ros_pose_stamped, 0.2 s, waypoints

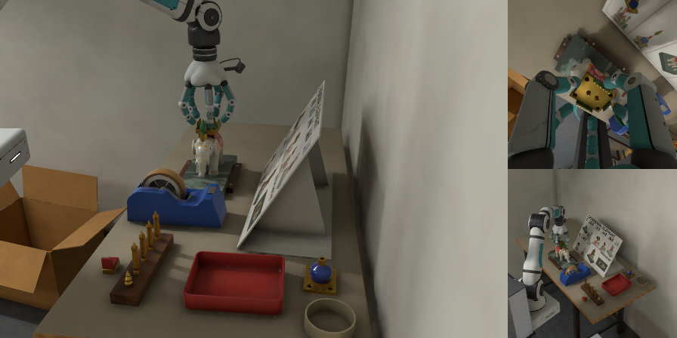R 573 345 172, 1 1 -100, -46 -89 -1, 69, tips 0 -42 146, 39 -13 146, 26 36 146, -24 33 146, -40 -13 146. Camera 623 -812 547, 6 91 -41, 100 -6 1
pose: {position: {x: 0.5729, y: 0.3446, z: 0.1724}, orientation: {x: -0.971, y: 0.237, z: -0.005, w: 0.006}}
gripper: {position: 0.0694}
thumb: {thumb_x: 0.0000, thumb_y: -0.0422, thumb_z: 0.1463}
index: {index_x: 0.0395, index_y: -0.0128, index_z: 0.1462}
middle: {middle_x: 0.0262, middle_y: 0.0361, middle_z: 0.1465}
ring: {ring_x: -0.0242, ring_y: 0.0334, ring_z: 0.1464}
little: {little_x: -0.0399, little_y: -0.0131, little_z: 0.1462}

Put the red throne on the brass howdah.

pose: {position: {x: 0.5646, y: 0.3255, z: 0.2082}, orientation: {x: -0.977, y: 0.212, z: -0.015, w: 0.015}}
gripper: {position: 0.0500}
thumb: {thumb_x: 0.0000, thumb_y: -0.0322, thumb_z: 0.1463}
index: {index_x: 0.0285, index_y: -0.0098, index_z: 0.1462}
middle: {middle_x: 0.0192, middle_y: 0.0271, middle_z: 0.1465}
ring: {ring_x: -0.0182, ring_y: 0.0244, ring_z: 0.1464}
little: {little_x: -0.0299, little_y: -0.0091, little_z: 0.1461}
